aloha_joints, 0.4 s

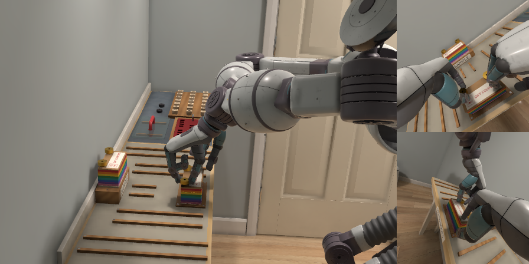R joints 118 38 -87 123 52 -46 43, 643 118 68, 13 26 -96, 55 78 29, 16, tips 22 32 153, 23 84 155, 9 54 93. L joints -15 123 45 124 68 -51 69, 695 230 75, -5 -3 -100, -99 9 5, 7, tips 24 -38 153, 26 -76 155, 9 -55 79. Torso joints 282. Base. Camera 616 1489 681, 3 -94 -35, -100 -5 4
[-0.264, 2.152, 0.780, 2.159, 1.188, -0.886, 1.204, 0.06, 0.024, -0.038, 0.153, 0.026, -0.076, 0.155, 0.009, -0.055, 0.079, 2.059, 0.662, -1.514, 2.152, 0.912, -0.811, 0.753, 0.14, 0.022, 0.032, 0.153, 0.023, 0.084, 0.155, 0.009, 0.054, 0.093, 0.282, 0.000, 0.000, 0.000]

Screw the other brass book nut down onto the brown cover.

[-0.257, 2.128, 0.762, 2.122, 1.308, -0.771, 0.912, 0.00, 0.022, -0.066, 0.143, 0.028, -0.049, 0.145, 0.009, -0.055, 0.079, 2.060, 0.657, -1.519, 2.146, 0.916, -0.816, 0.750, 0.13, 0.022, 0.032, 0.153, 0.023, 0.082, 0.155, 0.009, 0.054, 0.093, 0.282, 0.000, 0.000, 0.000]
